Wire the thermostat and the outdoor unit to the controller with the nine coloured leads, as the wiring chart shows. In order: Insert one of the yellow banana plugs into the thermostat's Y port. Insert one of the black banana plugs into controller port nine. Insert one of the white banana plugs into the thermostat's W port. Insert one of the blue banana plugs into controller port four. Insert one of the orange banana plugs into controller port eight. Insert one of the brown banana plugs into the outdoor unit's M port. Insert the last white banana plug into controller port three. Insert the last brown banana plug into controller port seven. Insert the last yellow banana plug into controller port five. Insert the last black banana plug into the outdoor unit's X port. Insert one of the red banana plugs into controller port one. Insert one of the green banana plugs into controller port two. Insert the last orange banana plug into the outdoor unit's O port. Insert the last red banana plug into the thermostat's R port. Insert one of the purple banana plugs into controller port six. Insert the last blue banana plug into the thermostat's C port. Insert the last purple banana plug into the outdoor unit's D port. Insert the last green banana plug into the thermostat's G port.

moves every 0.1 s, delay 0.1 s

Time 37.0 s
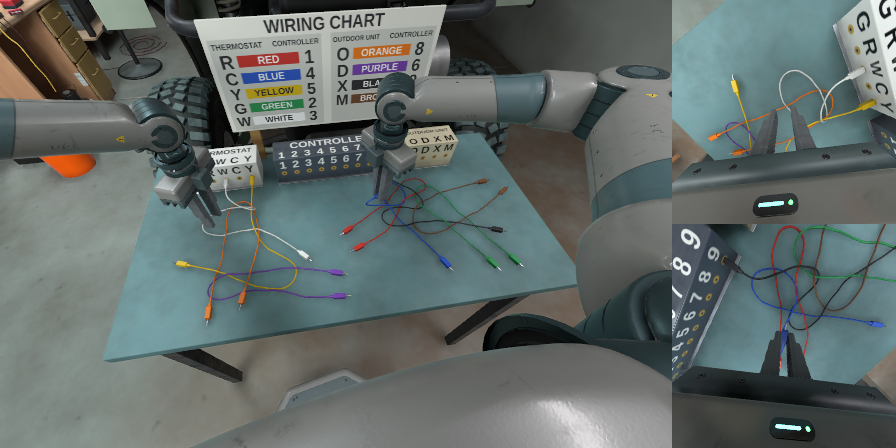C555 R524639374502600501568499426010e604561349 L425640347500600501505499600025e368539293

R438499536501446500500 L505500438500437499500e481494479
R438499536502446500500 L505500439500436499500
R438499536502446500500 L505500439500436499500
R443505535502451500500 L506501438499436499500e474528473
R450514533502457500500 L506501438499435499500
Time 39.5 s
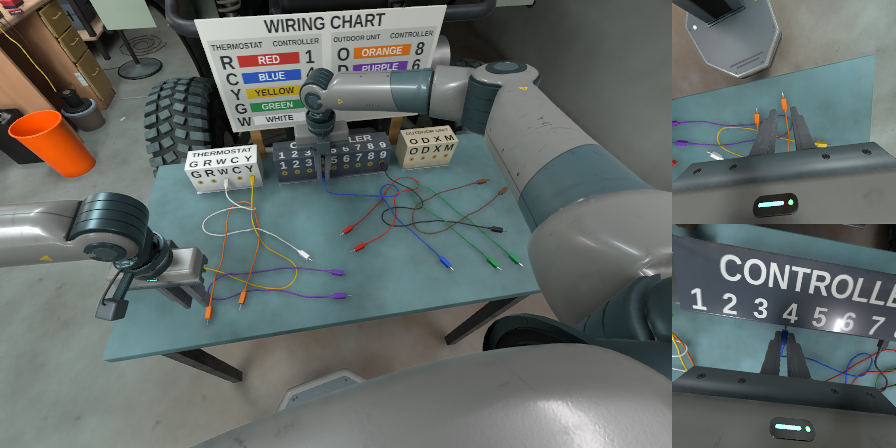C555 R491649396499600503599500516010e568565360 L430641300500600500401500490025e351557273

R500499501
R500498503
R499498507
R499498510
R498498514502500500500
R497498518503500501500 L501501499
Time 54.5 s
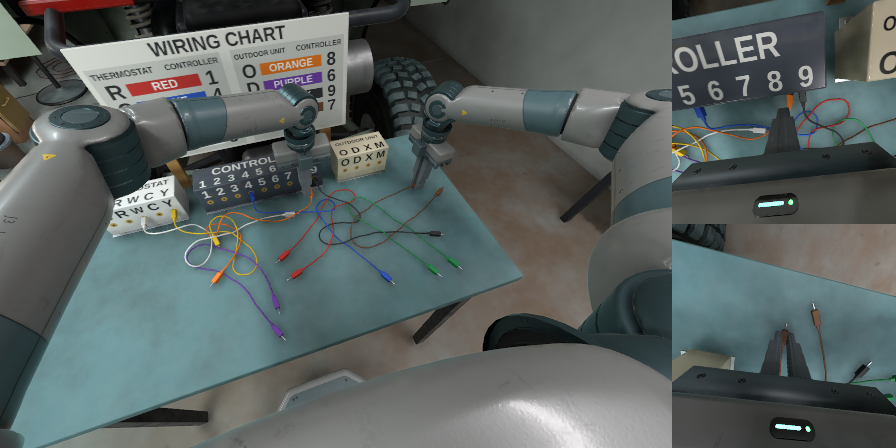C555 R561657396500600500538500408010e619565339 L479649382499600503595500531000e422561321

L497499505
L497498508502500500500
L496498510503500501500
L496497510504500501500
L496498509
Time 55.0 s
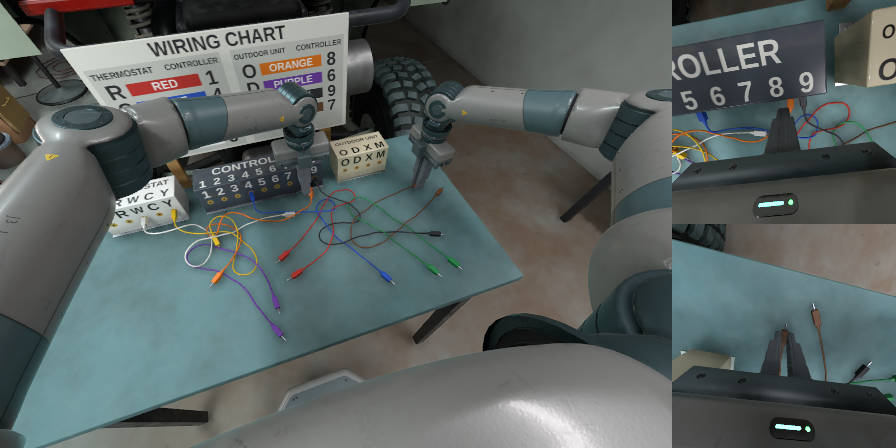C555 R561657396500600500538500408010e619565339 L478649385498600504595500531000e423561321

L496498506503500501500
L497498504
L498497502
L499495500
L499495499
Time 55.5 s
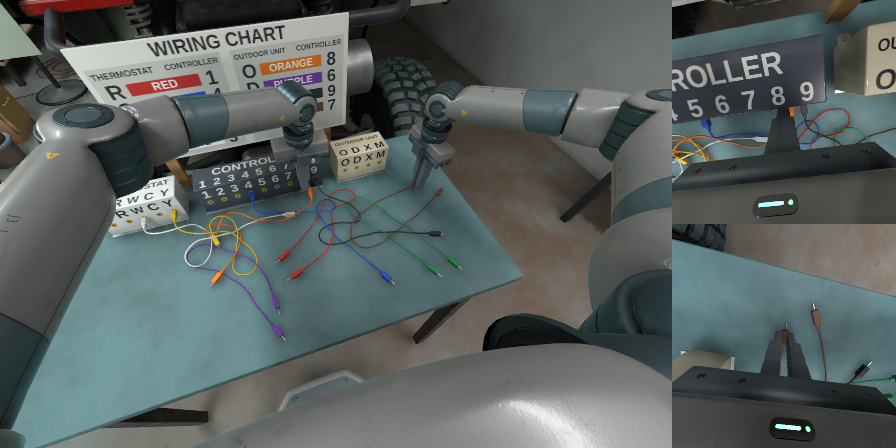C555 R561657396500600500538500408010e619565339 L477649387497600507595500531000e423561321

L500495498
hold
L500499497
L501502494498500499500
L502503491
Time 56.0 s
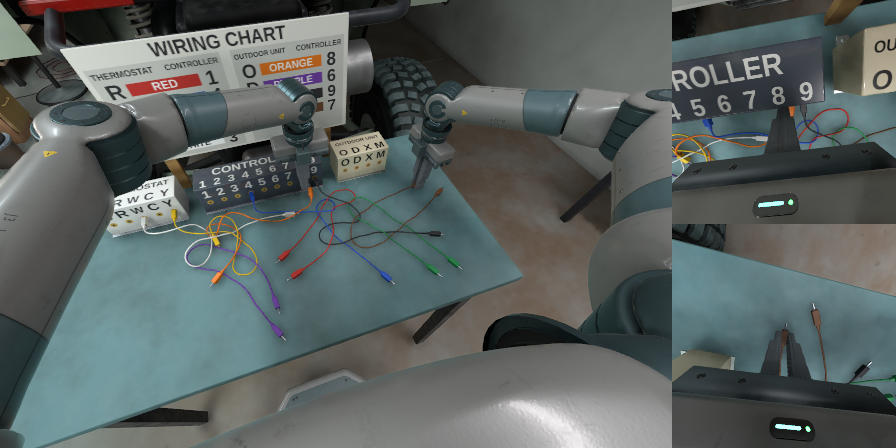C555 R561657396500600500538500408010e619565339 L478648387497600507595500531000e423560321

L503504488497500499500
L502502489497500499500
hold
hold
hold
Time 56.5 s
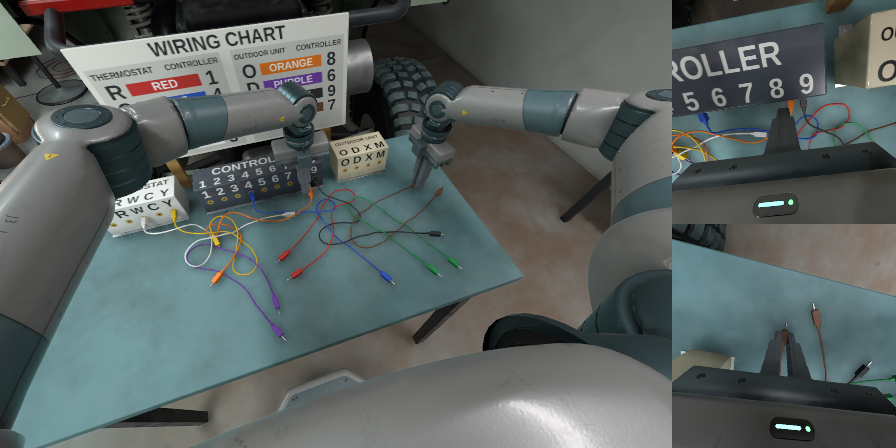C555 R561657396500600500538500408010e619565339 L479649384499600504595500531000e422561321

L500499498
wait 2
L504504500499504499518
L508509501497508499500
L509516501497509499500
L507519501497508499500
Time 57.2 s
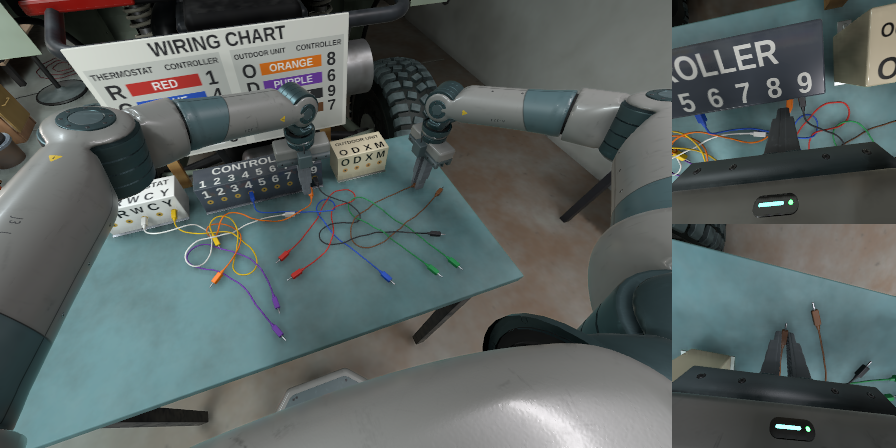C555 R561657396500600500538500408010e619565339 L480651384500600502596500527000e426563321

L504517500
L501512499
L500507499
L500507499500500500482
hold
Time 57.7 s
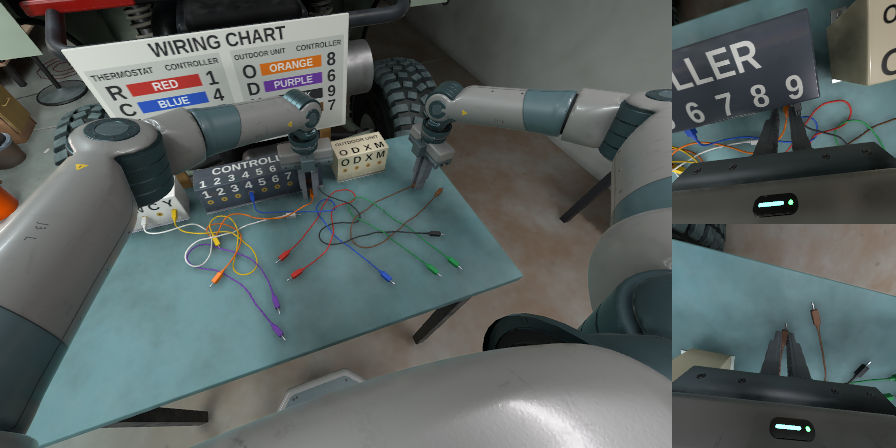C555 R561656397500600500538500408010e619566339 L481655385500600500598500522018e428566322

hold
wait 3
L500505498
L500504498
L499504494
L499503490
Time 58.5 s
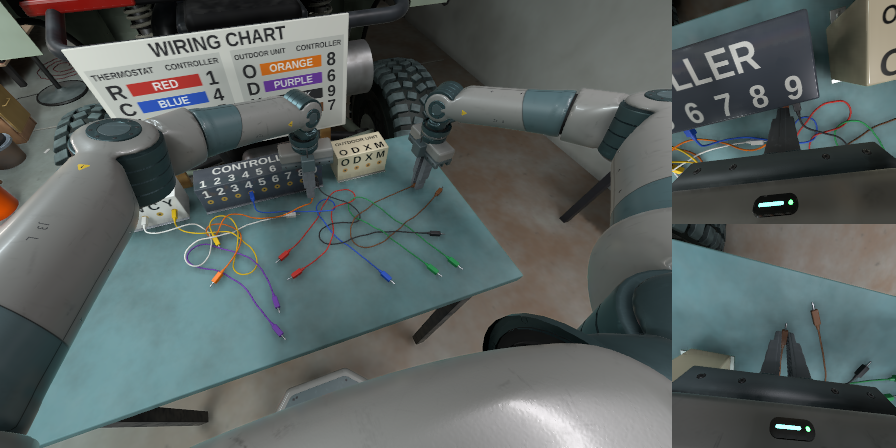C555 R561657397500600500538500408010e619566339 L482655385500600500598500522000e428566322

L498503486
L498503482
L497504484
L497503487499500500522
L498498493
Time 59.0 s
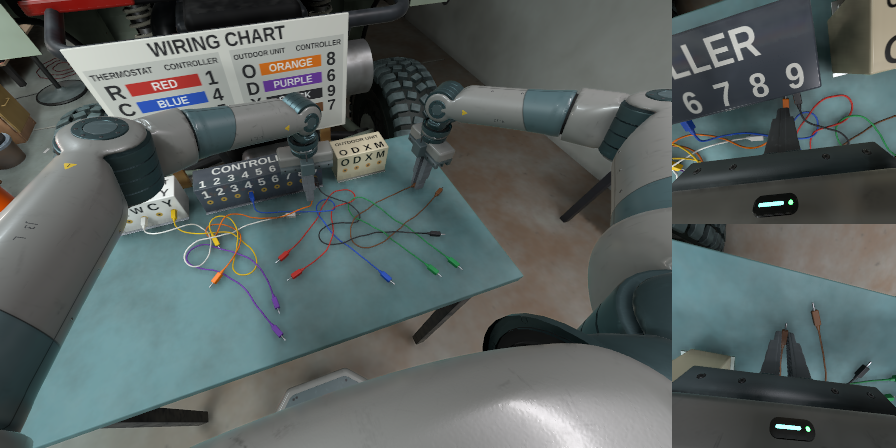C555 R561657396500600500538500408010e619565339 L481654382500600501598500522000e424565321

L499494497
L500492501
L501491503
L501493502
L501496501
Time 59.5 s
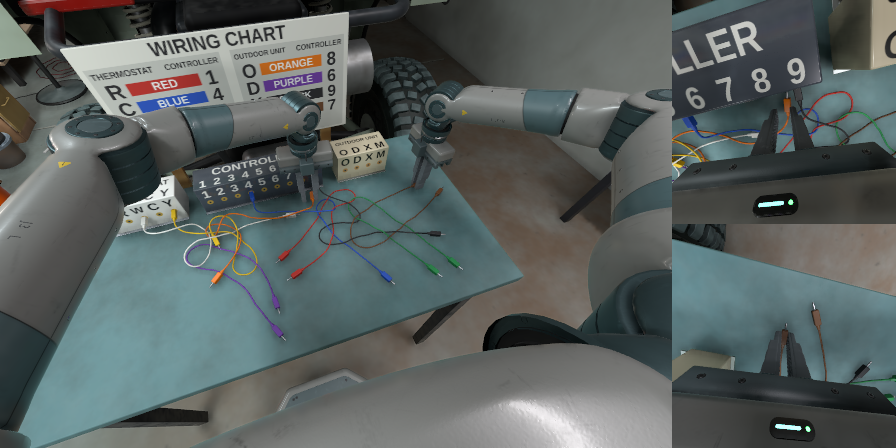C555 R561657396500600500538500408010e619565339 L481653381500600500598500522022e424564321

hold
hold
hold
hold
hold
L503502500501496500497
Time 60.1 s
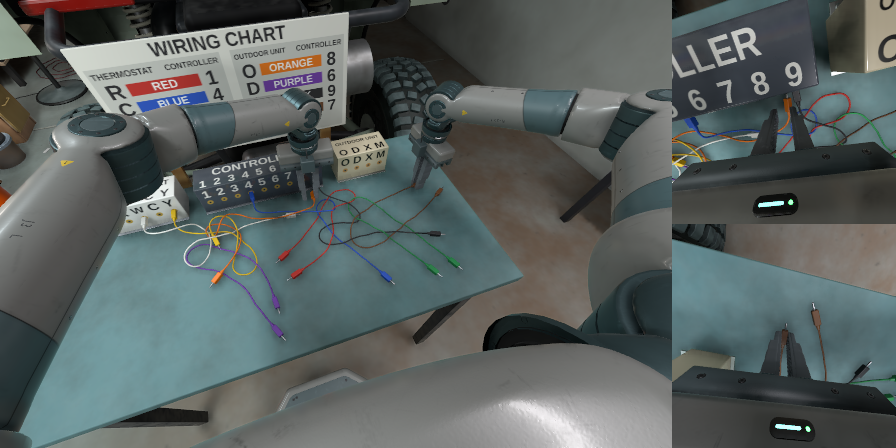C555 R561657396500600500538500408010e619565339 L482652382500600500598500522022e425564321

L506506502501493500500
L505510504500493500500
L501512505
L497511506
L496509507500499501482
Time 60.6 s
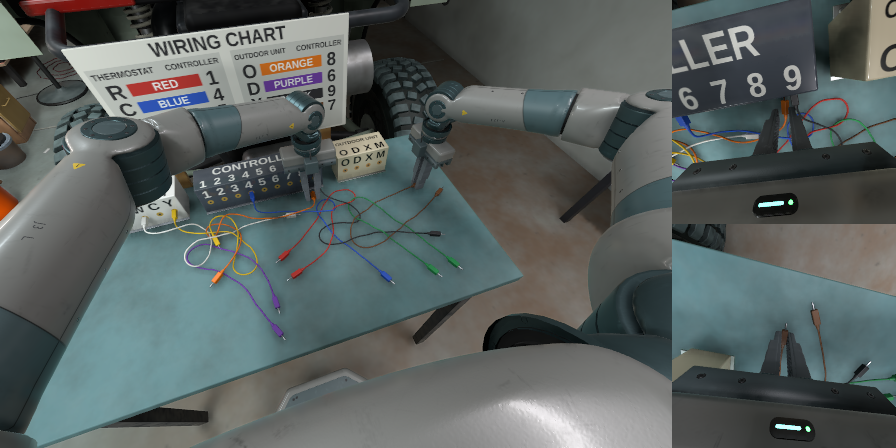C555 R561656397500600500538500408010e619565339 L483655384501600500596499528018e428566322

hold
hold
L496508503
hold
hold
L498503500501500500512
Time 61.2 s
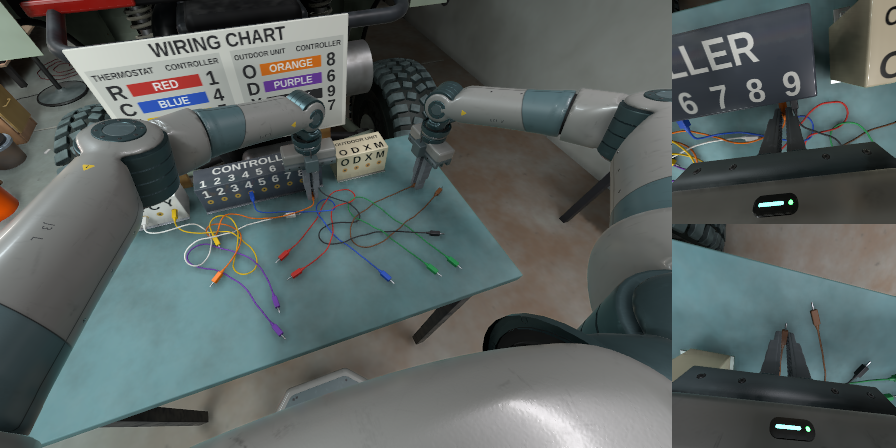C555 R561657397500600500538500408010e619566340 L483655385500600499596501528008e430566322

L499498498
L502495496
L504493494
hold
L503495496
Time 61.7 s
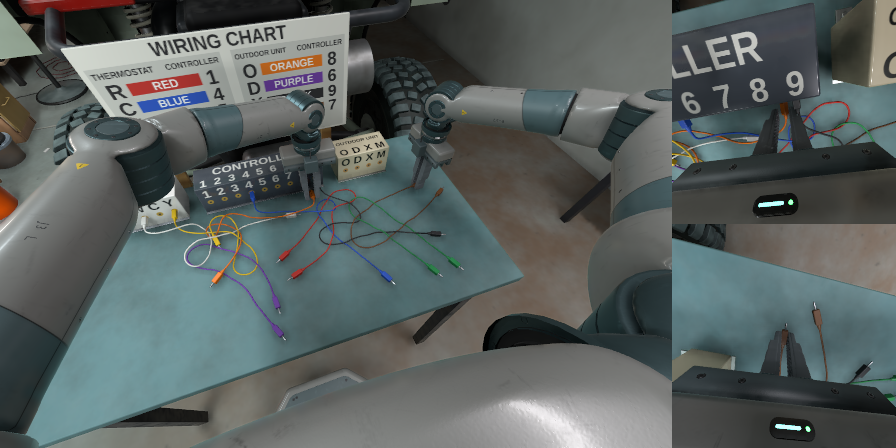C555 R561657396500600500538500408010e620565338 L483654383500600500596501529019e428565321

hold
hold
L503496497
hold
L503497496
L503497493
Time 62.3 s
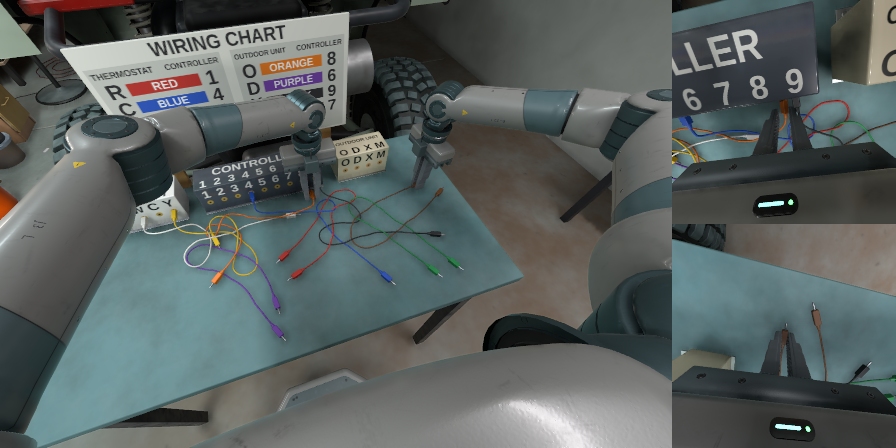C555 R561657396500600500538500408010e620565338 L483654383499600500596501529019e428565321

L503498489500501499503
L504500488
L505503489
L505506492
L503509495
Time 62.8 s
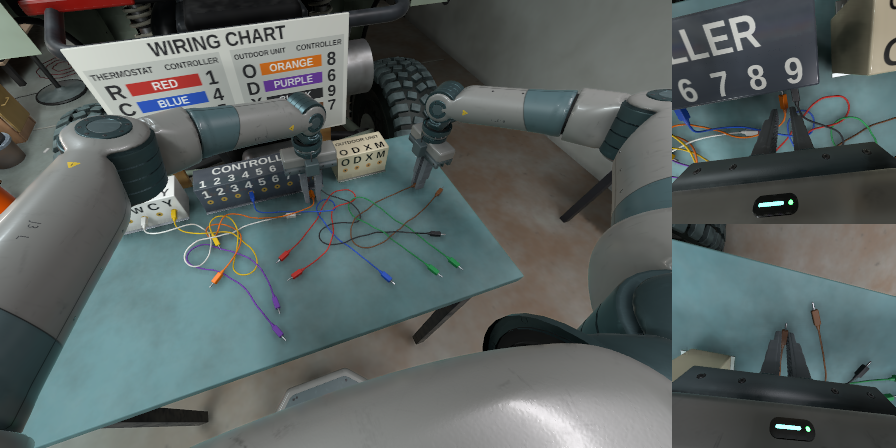C555 R561656396500600500538500408010e620565339 L484655380500600500596500529021e426565321

L500507499
L498504503
L497501505
L497500507
L494500507
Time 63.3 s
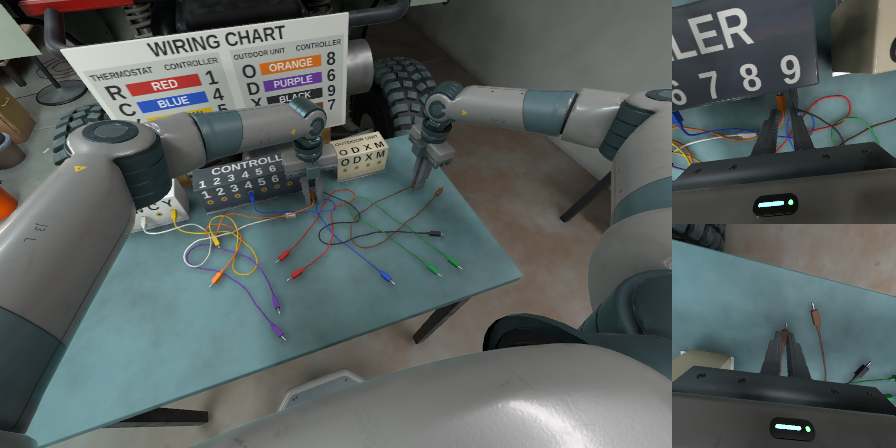C555 R561657396500600500538500408010e619565339 L484657381500600499596500528022e427567321

L492499507
L490499507501499500500
L490499507
L490499507
L491499508
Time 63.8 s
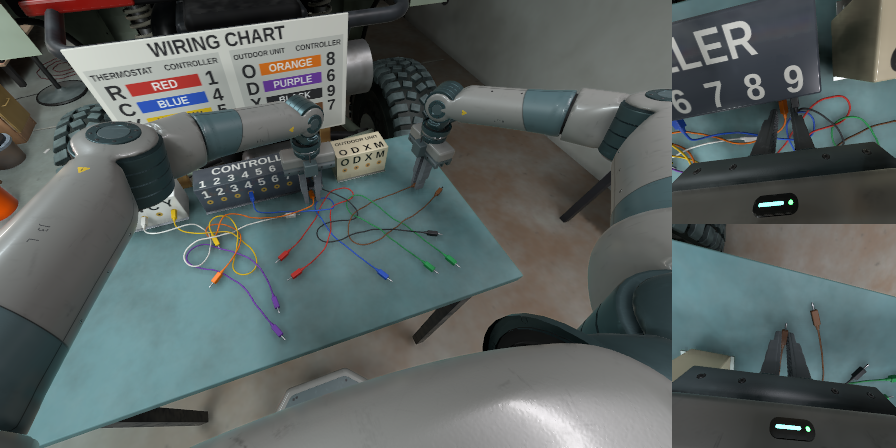C555 R561657396500600500538500408010e619565339 L482657383501600499596500527023e427567321

hold
L492499507
hold
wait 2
L496499502
L499498499501498501477
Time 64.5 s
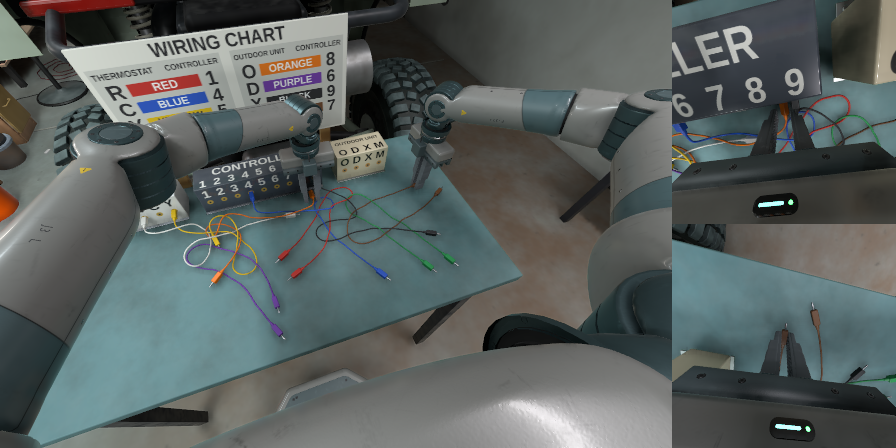C555 R560657397500600500538500408010e619566340 L482657384501600499596500527023e428568322

L500498498
L500498499501498501500
hold
hold
hold
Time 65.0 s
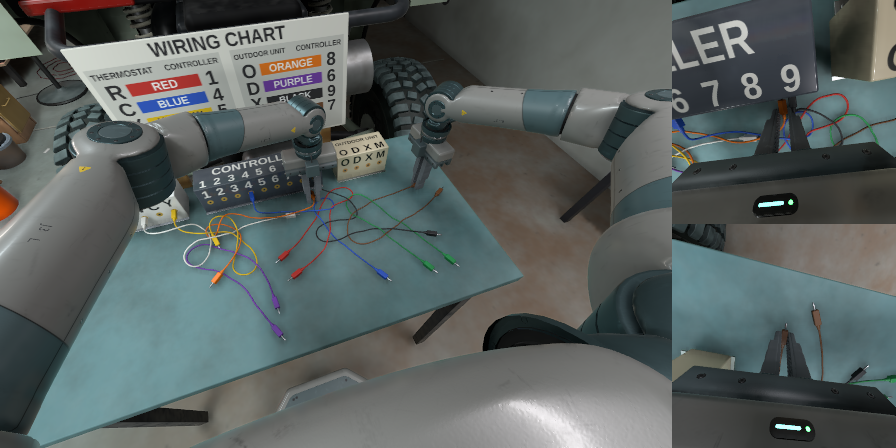C555 R561657396500600500538500408010e619565339 L484657383500600500596500528015e428567321

hold
L496494499
L495490497
L492485496501498500500
L489481496502497500500
L487479498502496501500
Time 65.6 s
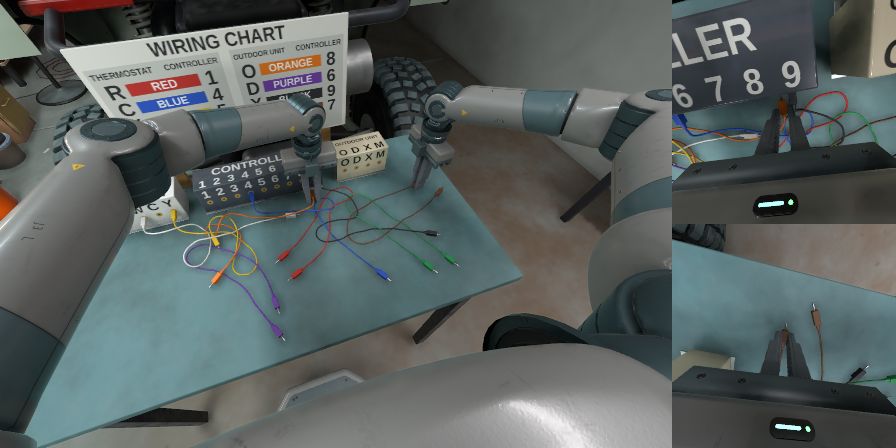C555 R561657396500600500538500408010e619565339 L482654382500600500596500529015e425565321

L489481498502497500500
L492487499
L495491500
hold
hold
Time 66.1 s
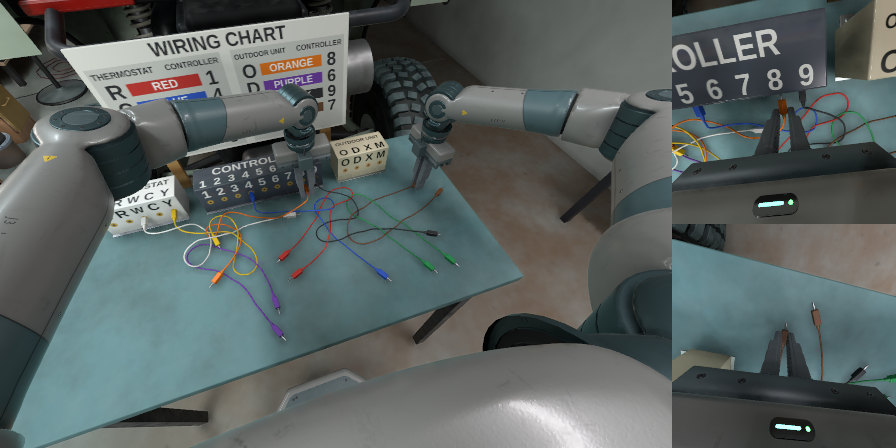C555 R561657396500600500538500408010e619565339 L480649382500600502595500532015e422561321

L499498499
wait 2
L498499501
L498499503
L497499506
L497499507
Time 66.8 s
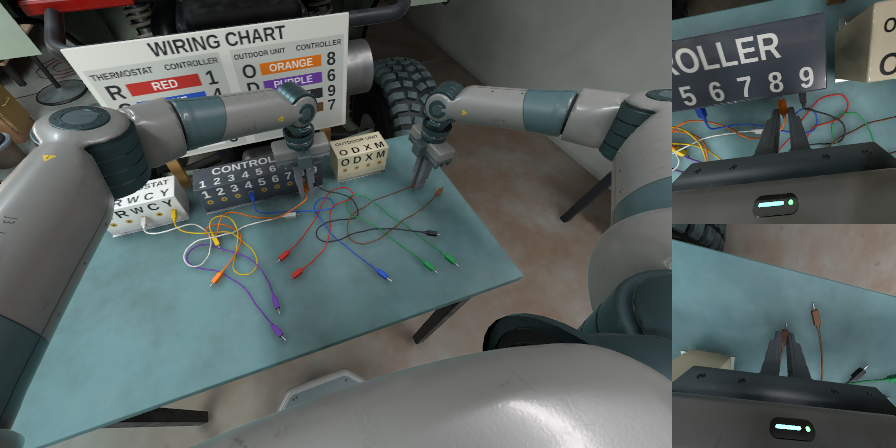C555 R561657396500600500538500408010e619565339 L479649383500600502595500531015e422562321

L497498505
hold
hold
L499498501
hold
hold
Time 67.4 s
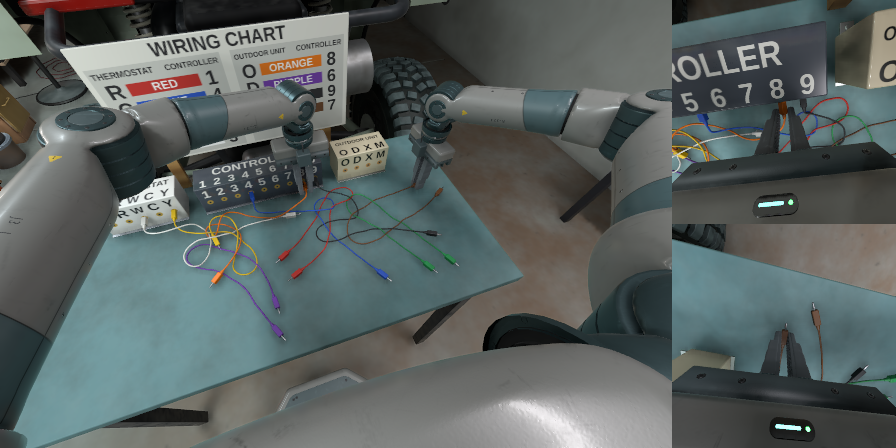C555 R561657396500600500538500408010e619565339 L479649384500600501595500531015e423562321

hold
L498498503
L496497508501500501500
L495497511502500501500
L495496513504500501500
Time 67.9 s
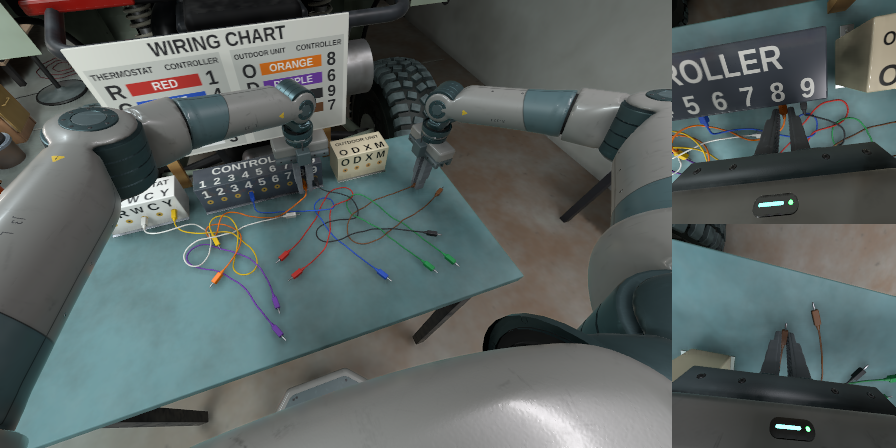C555 R561657396500600500538500408010e619565339 L478649386499600501595500532015e425562321

L494496514505500501500
L494495516506500502500
hold
hold
L496496510
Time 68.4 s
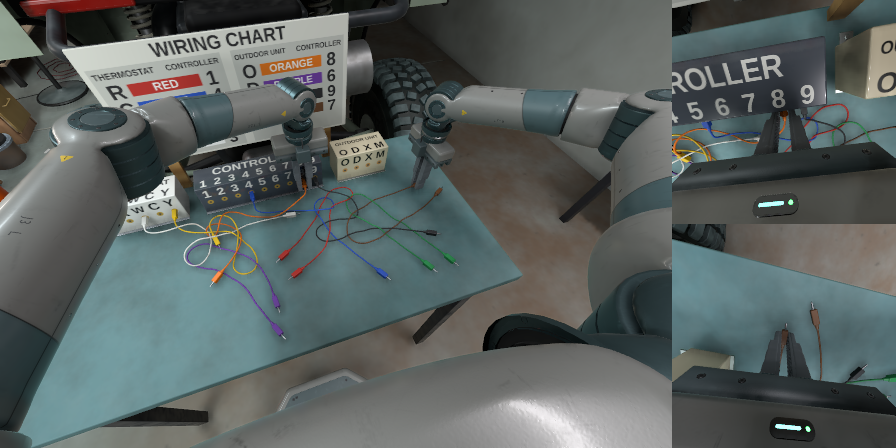C555 R561656397500600500538500408010e619566340 L477649389498600502595501531016e426562322

L497497506503500500500
hold
hold
hold
R500493499 L499497502501500499500
R499485499 L500497498500500499510
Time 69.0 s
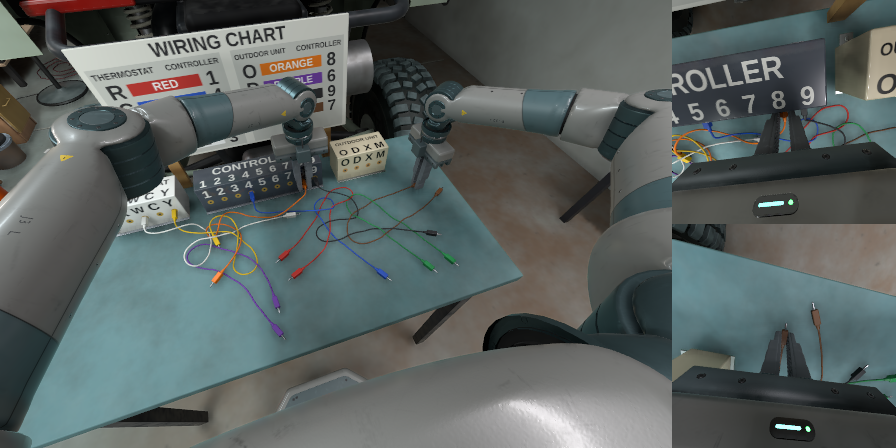C555 R561657397500600500538500408010e619565339 L477649388498600503595501531015e426562322

R498470500500498500500 L500497498499500499507
R496457499500494500500
R490451500501482500500 L501493493
R482454501501469499500 L502486489500499499500
R474468503501454499500e483486514 L503476483499495499500
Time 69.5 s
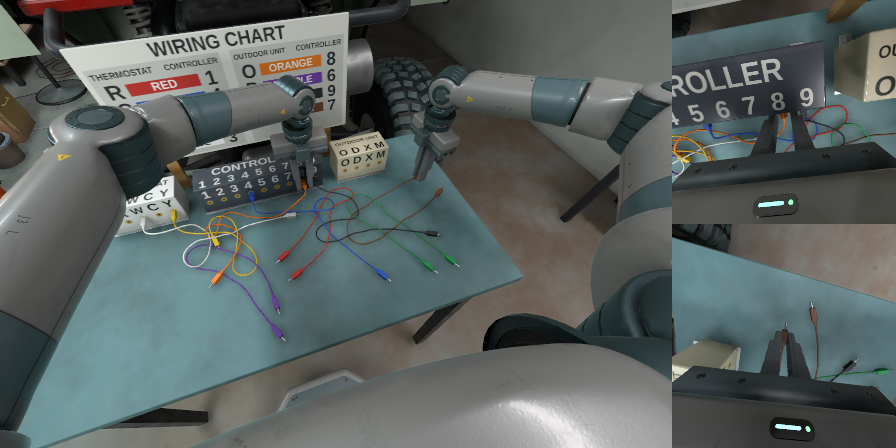C555 R559645396500600500547500412010e620560339 L478648387499600502595501532022e425561321

R467482505501443498500 L504471478498488499500
R464492506501436499500 L502474479498473499500
R463496506501434499500 L499482482499458499500
R462498506501434499500 L497490486500445500500
R463501506502436500500 L494496489500437500500
